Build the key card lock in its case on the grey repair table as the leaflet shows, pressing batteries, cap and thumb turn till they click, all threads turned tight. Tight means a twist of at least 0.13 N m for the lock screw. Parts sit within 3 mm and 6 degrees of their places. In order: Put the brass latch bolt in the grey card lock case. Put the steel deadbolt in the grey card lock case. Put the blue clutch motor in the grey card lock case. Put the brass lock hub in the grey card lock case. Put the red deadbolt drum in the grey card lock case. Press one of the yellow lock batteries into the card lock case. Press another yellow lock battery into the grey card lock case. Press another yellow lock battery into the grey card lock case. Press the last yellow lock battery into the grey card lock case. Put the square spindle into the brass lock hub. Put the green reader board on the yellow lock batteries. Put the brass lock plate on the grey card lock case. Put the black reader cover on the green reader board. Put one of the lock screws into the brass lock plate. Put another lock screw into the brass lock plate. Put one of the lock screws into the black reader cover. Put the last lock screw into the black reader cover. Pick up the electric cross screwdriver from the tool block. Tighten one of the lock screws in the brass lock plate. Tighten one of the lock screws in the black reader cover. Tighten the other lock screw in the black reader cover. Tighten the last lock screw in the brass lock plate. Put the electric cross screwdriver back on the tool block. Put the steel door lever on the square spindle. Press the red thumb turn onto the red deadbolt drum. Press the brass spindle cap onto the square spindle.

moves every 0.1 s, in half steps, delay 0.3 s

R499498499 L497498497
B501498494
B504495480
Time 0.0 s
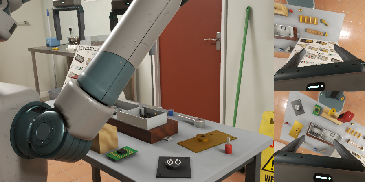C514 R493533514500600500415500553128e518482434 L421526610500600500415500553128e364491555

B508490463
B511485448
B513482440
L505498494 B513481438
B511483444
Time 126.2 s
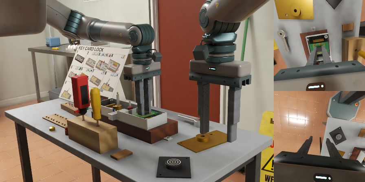C514 R540572421500600500433500574062e553464347 L500586511500600500425500434021e434508565

hold
L497502500
L497506500
hold
hold
L497500500
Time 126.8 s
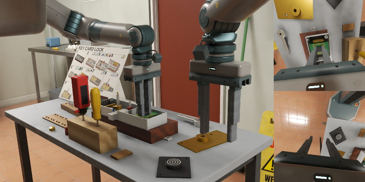C514 R540572421500600500433500574062e553464347 L500587511500600500425500434021e434509565

hold
hold
L497500500500500500510
L497500500500500500507
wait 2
L496490501
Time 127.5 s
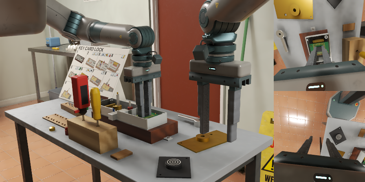C514 R540572421500600500433500574062e553464347 L500587511500600500425500434031e434509564

L496476501
L509462495
L533454486
L564460471
L598474458
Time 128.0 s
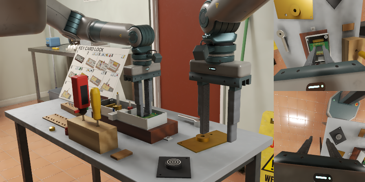C514 R540572421500600500433500574062e553464347 L500584511500600500425500434028e434508565

L620492448500500500531
L630508444
L633520442
L632532443
L622546446
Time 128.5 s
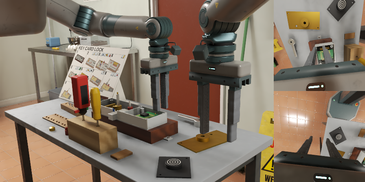C514 R540572421500600500433500574062e553464347 L522581502499600500425499434059e450504553

L607562453
L580566465
L550558479
L524542491
hold
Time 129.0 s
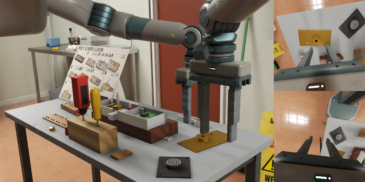C514 R540572421500600500433500574062e553464347 L544592493498600500425499434059e467505527

hold
hold
L497500500
hold
L497502500
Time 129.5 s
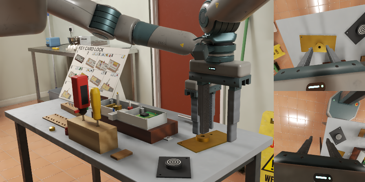C514 R540572422500600500433500574062e553464347 L546596492500600500425500434059e469506521

L496514501
L494528502
L493538501
L496536501
L496524501
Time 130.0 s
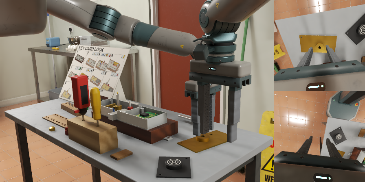C514 R540572421500600500433500574062e553464347 L546599492500600500425500434059e469507520

hold
hold
L497500500
hold
hold
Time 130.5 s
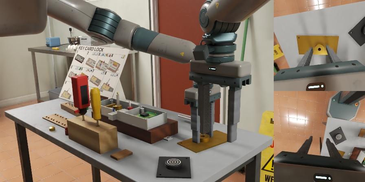C514 R540572421500600500433500574062e553464347 L546603492500600500425500434059e468509517

hold
L497498500500500500476
hold
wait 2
L496492501
L496482501500500500491
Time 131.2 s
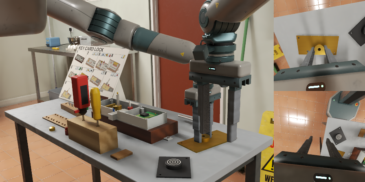C514 R540572421500600500433500574062e553464347 L546603492500600500425500434043e469509517

L493454504500504500500
L485416507499516498500
L470388517499530498500
L450376534500540500500e476456606
L430382547500550500500e463456616
L415394560498558501500
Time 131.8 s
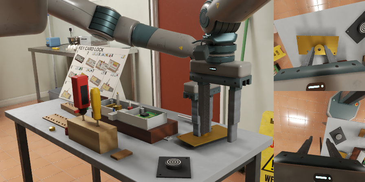C514 R540572421500600500433500574062e553464347 L544591494501600500419501441043e467505525

L404408569498562501500
L395422574500564503500
L389434579500566503500
L384446580500568503500
L381454582500568503500
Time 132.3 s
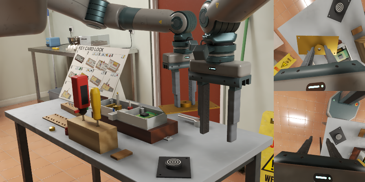C514 R540572422500600500433500574062e553465347 L529573505501600500403501474043e457497551

L380462584500568503500
L378470585501566502500
L378478585500564503500
L377486586498562501500
L378492585498560501500
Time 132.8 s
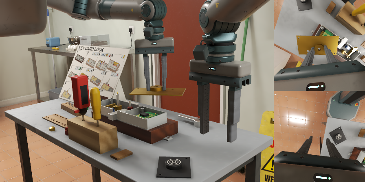C514 R540572421500600500433500574062e553464347 L504565523501600501403501525043e438489572

L381504582500552500500
L391516575501544502500
L412526560501530502500
L441530541
L465524524
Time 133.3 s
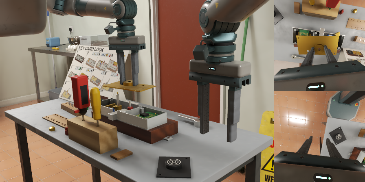C514 R540572422500600500433500574062e553465347 L483565538501600500418501557043e413484586

L485514510500502500500
hold
L496498501
hold
hold
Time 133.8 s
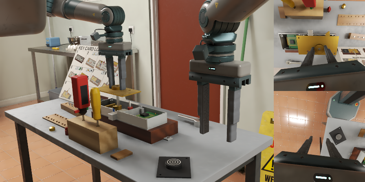C514 R540572421500600500433500574062e553465347 L475570543500600500422500563043e405485588

L497496500
L497498500
L499508498
L499520498
L496526498
L496524498
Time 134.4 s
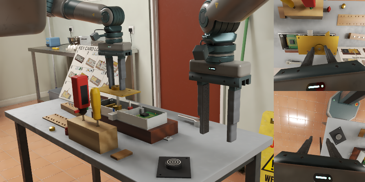C514 R540572421500600500433500574062e553465347 L475570543500600500422500563043e405486588

L496514498
hold
hold
hold
L497508500
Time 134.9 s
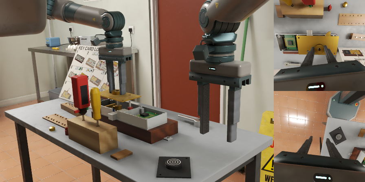C514 R540572421500600500433500574062e553465347 L475574543500600500422500563043e405488587

L497520500
L497526500
L497524500
L497514500
hold
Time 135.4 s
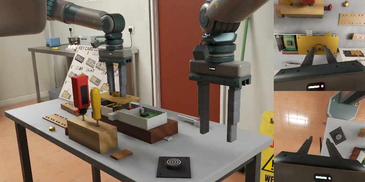C514 R540572421500600500433500574062e553465347 L475577543500600500422500563043e405490587

hold
hold
L497508500
L497516500
L497522500
L497522500
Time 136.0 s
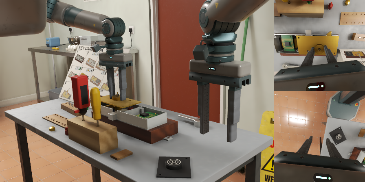C514 R540572421500600500433500574062e553465347 L475580543500600500422500563043e405491586

hold
hold
hold
R488502510500504500500 L497500500500500500510
R476510525500508500500 L497498500500500500507
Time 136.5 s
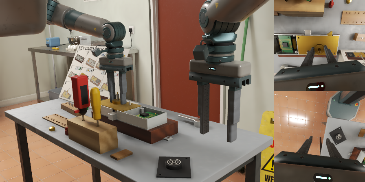C514 R540572421500600500433500574062e553464347 L475584543500600500422500563043e405493585

R455520550500520500500 L497480500
R441532570500532500500 L494462499
R429540584500542500500e544546622 L475452489500496500500
R425548588500548500500 L450458477500490500500
R425556585500552500500 L417468462500480500500
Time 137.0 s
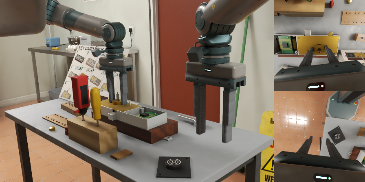C514 R536574426500600500438500578062e557468356 L475582543500600500422500563050e405492586

R428564580500550500500 L389476457500470500473
R440570565500544500500 L369486458498462501500
R453572549502536499500 L360494468498456501500
R470560530503524500500 L359502489498452501500
R483544517 L362510512498452501500e365494506
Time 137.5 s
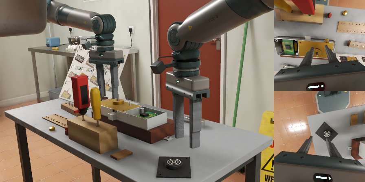C514 R523585443500600499467501594062e562482380 L462575537501600501415500553033e394491588

R492524506 L375516546500450500500e356478502
R496512501 L395522577500450500500
R499504498500500500500 L422528603500452500500
L447530621498452501500
L472534632500456500500
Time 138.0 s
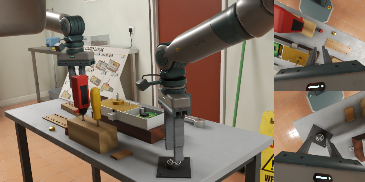C514 R518596448500600500480500598062e560490386 L435577539501600500403500523023e367490589

L490536635500458500500
L501538627500464500500
L509538612502470499500
R499498498 L511536582502480499500
L509532552
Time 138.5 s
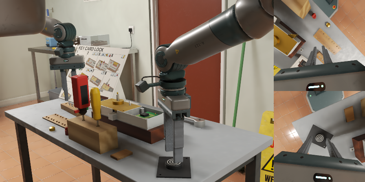C514 R518596448500600500480500598062e560490386 L427585566500600499401500488023e351485588

L505520525
hold
hold
hold
hold
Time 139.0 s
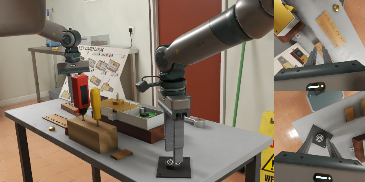C514 R518596449500600500479500598062e560490386 L429591578500600499402500480023e352486588

hold
L500498497
L502498496
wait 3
R499514498
R500530500e497512513
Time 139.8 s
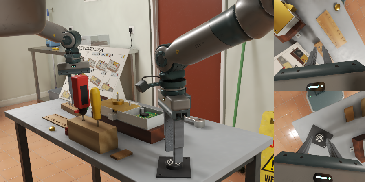C514 R518596448500600500479500598062e560490386 L429591577501600500402500480023e352486588

R499540498e496518517
R500538500
R499526498
R497514497
hold
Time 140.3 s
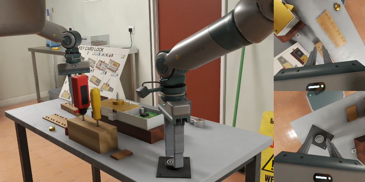C514 R518601449500600500480500598062e560492388 L429591577501600500402500480023e353486588

hold
hold
hold
R500498500500500500477
hold
hold
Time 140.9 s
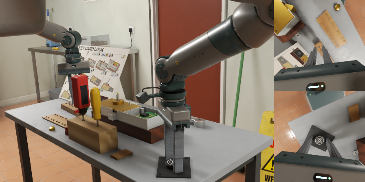C514 R518603449500600500479500598062e559493388 L429591577501600500402501480023e353486588

hold
R499492498
R499482498500500500492
R497460505500496500500 L499498498
R492434522500488500500
R484418547500476500500
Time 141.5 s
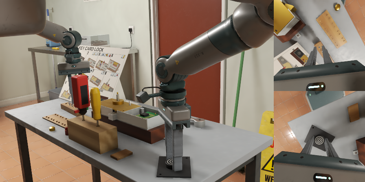C514 R518602449500600500479500598046e560493388 L429591577501600500402500480023e353486588

R476412574500466500500
R471420594500458500500
R467428610500452500500e508456629
R465440617500448500500
R463448621500446500500
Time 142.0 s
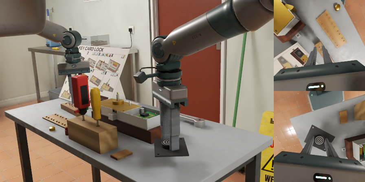C514 R515588459500600500464500593046e562486398 L429591577500600500402500480023e353486588

R461456623500446500500
R461462626502446499500
R462470627502448499500
R462480630503450500500
R464494623503456500500
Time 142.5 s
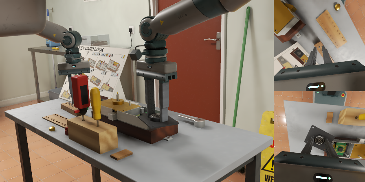C514 R508578484500600500432500574046e560479425 L429591578500600500402500480023e352486588

R468508612503462500500e452500605
R475520586502474499500
R485528554
R490524526
hold
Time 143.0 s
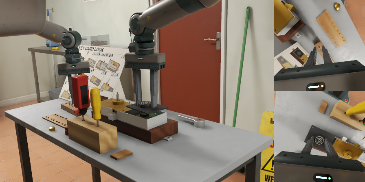C514 R501577508500600500414501550046e552477448 L429591578501600500402500480023e352486588

hold
R500500497
R500500497500498500500
hold
hold
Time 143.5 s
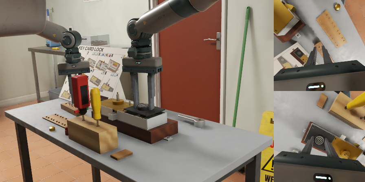C514 R500580512501600500412500548046e549479451 L429591578501600500402501480023e352486588

hold
hold
hold
hold
R502496496
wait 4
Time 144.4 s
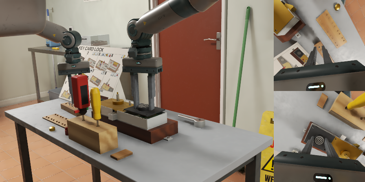C514 R500581512501600500412501548046e549479451 L429591578501600500402501480023e352486588

R500504497
R500512497
R499518496
R499518496
hold
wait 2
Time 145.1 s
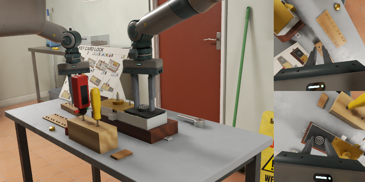C514 R500583511501600500412501548046e549480451 L429591578501600500402501480023e352486588

hold
R497500497
R497494497
hold
hold
R499500496
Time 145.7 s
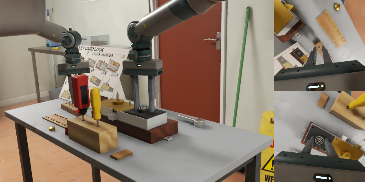C514 R500583511501600500412501547046e549480451 L429591578501600500402500480023e353487588

R499508496
R500510497
hold
R500502497
hold
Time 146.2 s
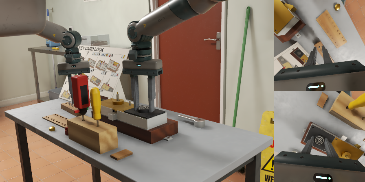C514 R500583511501600500412501548046e549481451 L429591578501600500402501480023e352486588

hold
R500500497500500500510 L500512497
R500498497500500500507 L502524499
R500480497 L502532499
R501458494 L502530499
R516440482 L499520498
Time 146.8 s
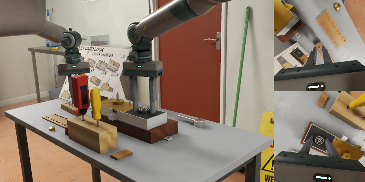C514 R500584511500600500412500548053e549481451 L429593578500600500402500480023e353487588

R533434462
R560436438
R579444417500500500503
R594454404
R601464399e547458375
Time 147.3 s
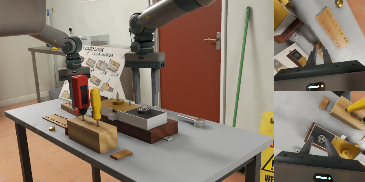C514 R504574507501600500412501548053e554474445 L429597578501600500402500480023e354489587

R601472396e541462370 L500498497
R602478395e533466367 Le511496504
R602484395e526472365
R604490393e517478367
R604496393e510484365
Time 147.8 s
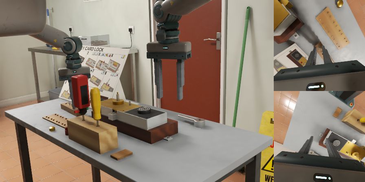C514 R524566488501600501412500547056e563466419 L429597578501600500402500480023e354489587

R602504395e502492374
R598514401e498494388
R586522413
R564528437
R538528458
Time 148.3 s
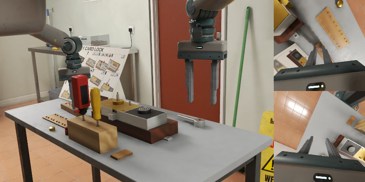C514 R547567465500600500412500547056e566462392 L429597578501600500402500480023e355488588

R518522478
hold
hold
hold
hold
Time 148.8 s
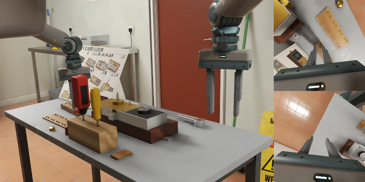C514 R554571458500600500412500548056e565464384 L429597578501600500402500480023e354489588

hold
hold
R498498501
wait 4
L499498498501500502477
hold
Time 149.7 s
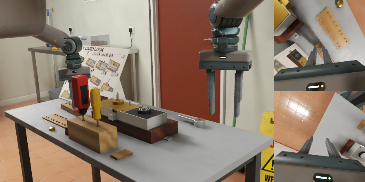C514 R554571459500600500412500548056e565464384 L429597578501600500402500480023e354489588

hold
L499498498500500500500
L499490498
L499472498
L511450494
L531430485
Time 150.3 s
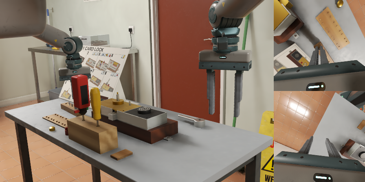C514 R554571459500600500412500548056e565464384 L429596578500600500402500480008e355489588

L561422470
R499500498 L591424456
L610434445
L627444440e628508511
L628458438e636510504
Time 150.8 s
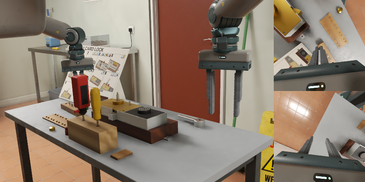C514 R554571459501600500412501548056e565464384 L437584574500600500402500480008e359486589

L624472439
L603488449
L573502463
L543508477
L520508489
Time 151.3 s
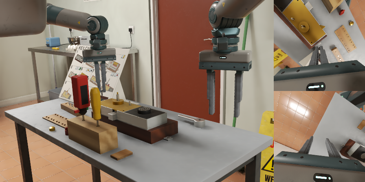C514 R554572459500600500412500548056e565464384 L464577562499600500402499480008e384489590

hold
hold
hold
hold
hold
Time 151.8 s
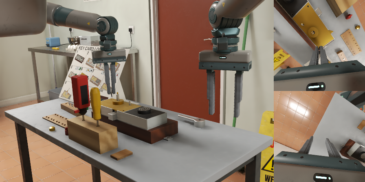C514 R554571459500600500412500548056e565464384 L468578560500600500402500480008e390491589

hold
L496498501
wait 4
L499506498
L499514498
L499518498
L499518498
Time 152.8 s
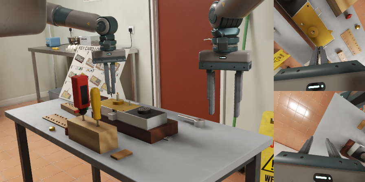C514 R554572459500600500412500548056e565464384 L467578560500600500402500480008e390491589

L499512498
hold
hold
hold
L497506500
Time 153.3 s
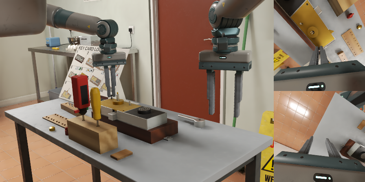C514 R554572459500600500412500548056e565464384 L468582560500600500402500480008e390492589

L497512500
L497512500
L499508498
hold
hold
L499500498500500500510
